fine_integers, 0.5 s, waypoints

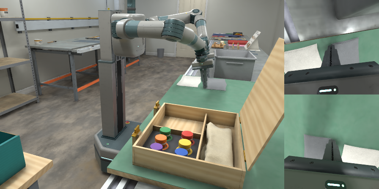R 629 -130 20, 22 0 -98, -98 0 -22, 2. L 629 126 21, 22 0 -98, 98 0 22, 2. Base. Camera 688 -1529 447, -32 88 -35, 94 34 1
62916,-13002,2003,-21015,21031,-2321,236,62933,12551,2058,20989,21059,2350,235,0,0,0

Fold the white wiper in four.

61488,-12949,2271,-21391,21406,-1687,3433,61525,12551,2286,21367,21433,1684,3435,5,-2,0
